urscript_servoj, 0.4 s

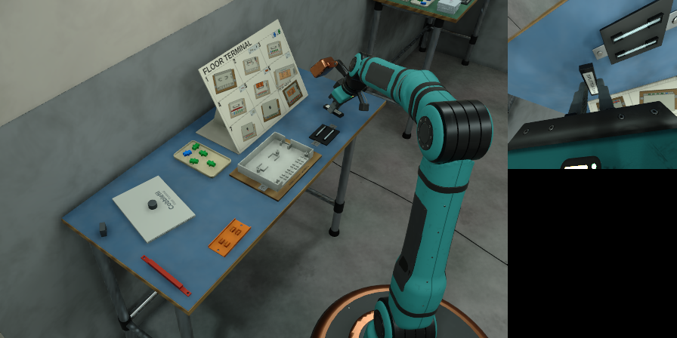R joints 50 4 108 20 47 -46, 550 -499 56, 42 -11 -90, 26 96 0, 19. Camera 47 754 1010, 40 -61 -69, -83 -55 0
servoj([0.8763, 0.0748, 1.8921, 0.3533, 0.8222, -0.8052])
rq_move(211)

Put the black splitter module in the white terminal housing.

servoj([0.6451, -0.0605, 1.9608, -0.0379, 0.7802, 0.0932])
rq_move(229)
